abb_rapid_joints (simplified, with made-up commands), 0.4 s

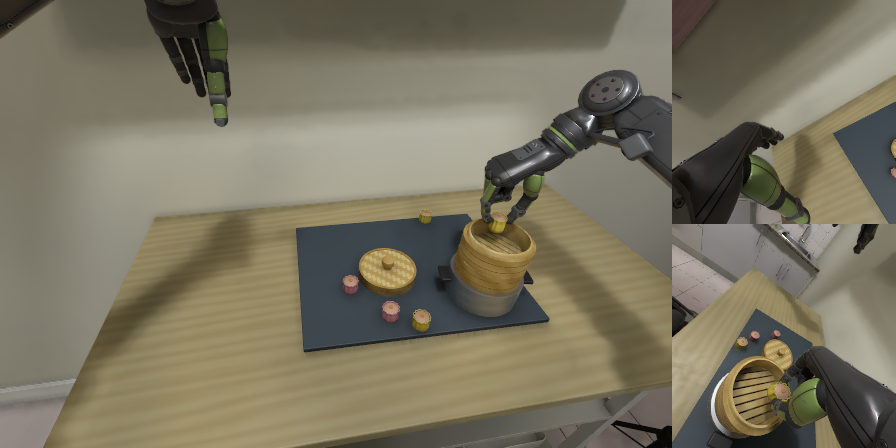R joints 89 68 -71 69 118 -93 -66, 476 -424 180, -1 0 -100, 31 95 0, 11, tips 15 29 124, 15 64 125, 6 45 63, -10 42 56, -22 42 51. L joints 119 7 -79 61 -102 95 -128, 566 5 388, 0 0 -100, -100 0 0, 96, tips 15 12 123, 21 -106 124, 4 -106 125, -13 -107 122, -28 -104 102. Torso joints 336. Base. Camera 106 -25 518, 77 -21 -61, -26 -96 0
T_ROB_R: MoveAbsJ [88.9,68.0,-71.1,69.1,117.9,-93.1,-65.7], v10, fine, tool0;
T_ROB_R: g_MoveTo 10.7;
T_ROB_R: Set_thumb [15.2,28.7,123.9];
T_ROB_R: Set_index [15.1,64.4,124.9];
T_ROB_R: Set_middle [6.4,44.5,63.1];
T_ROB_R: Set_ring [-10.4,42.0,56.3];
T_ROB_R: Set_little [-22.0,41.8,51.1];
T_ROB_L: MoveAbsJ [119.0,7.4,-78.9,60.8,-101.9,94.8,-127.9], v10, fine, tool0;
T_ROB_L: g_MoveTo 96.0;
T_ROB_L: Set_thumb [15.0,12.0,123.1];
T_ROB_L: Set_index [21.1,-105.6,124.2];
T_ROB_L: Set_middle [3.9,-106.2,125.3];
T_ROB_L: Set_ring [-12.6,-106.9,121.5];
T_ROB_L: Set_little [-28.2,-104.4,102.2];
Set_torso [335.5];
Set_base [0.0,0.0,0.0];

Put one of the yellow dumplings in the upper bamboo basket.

T_ROB_R: MoveAbsJ [84.7,69.1,-71.3,70.7,118.2,-89.4,-67.7], v80, fine, tool0;
T_ROB_R: g_MoveTo 0.2;
T_ROB_R: Set_thumb [16.2,37.7,121.9];
T_ROB_R: Set_index [17.1,55.4,122.9];
T_ROB_R: Set_middle [6.4,44.6,63.1];
T_ROB_R: Set_ring [-10.6,42.2,56.2];
T_ROB_R: Set_little [-21.5,41.8,50.9];
Set_base [-0.1,0.0,0.0];
